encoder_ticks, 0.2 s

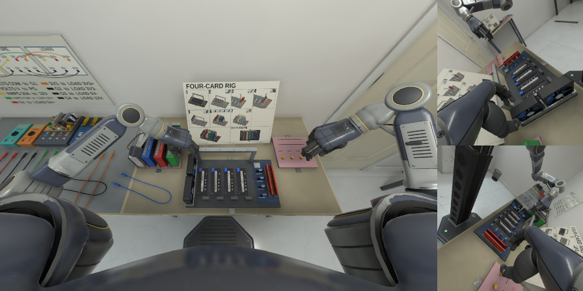R joints -100 -65 114 95 105 -112 -80, 346 -333 206, 1 0 -100, -18 98 0, 38, tips 15 20 124, 24 73 126, 7 73 126, -10 40 66, -21 39 60. L joints 62 65 -86 108 94 -76 -47, 379 130 149, -1 -1 -100, -1 100 -1, 36, tips 15 -21 124, 24 -72 125, 7 -73 125, -10 -40 61, -21 -39 55. Torso joints 618. Base. Head 0 57. Camera 102 -1 646, 54 0 -84, 0 -100 0
912,1309,3350,3126,3243,769,1136,38,15,20,124,24,73,126,7,73,126,-10,40,66,-21,39,60,2752,2782,1073,3277,3118,1188,1510,36,15,-21,124,24,-72,125,7,-73,125,-10,-40,61,-21,-39,55,618,0,0,2048,2047,2699

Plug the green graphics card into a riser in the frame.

911,1309,3350,3126,3243,769,1136,38,15,20,124,24,73,125,7,73,126,-10,40,65,-22,39,59,2728,2814,1131,3181,3173,1138,1439,36,15,-21,124,24,-73,125,7,-73,125,-10,-40,63,-21,-39,56,618,0,0,2048,2046,2699
